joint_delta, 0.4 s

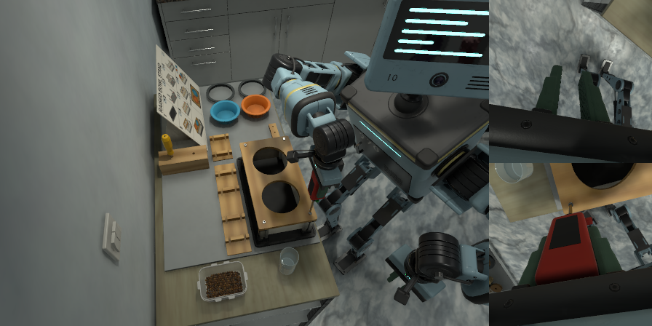R joints 143 7 -87 86 -64 97 -78, 437 35 1126, -1 1 -100, -36 -93 -1, 42. L joints 153 68 -109 119 109 -96 50, 411 335 1052, 0 0 -100, 0 -100 0, 22. Torso joints 403. Base. Camera 834 319 1858, -29 -51 -81, -86 52 -2

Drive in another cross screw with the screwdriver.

R499495500494502505494490 L500500500500500500500500 B500500500
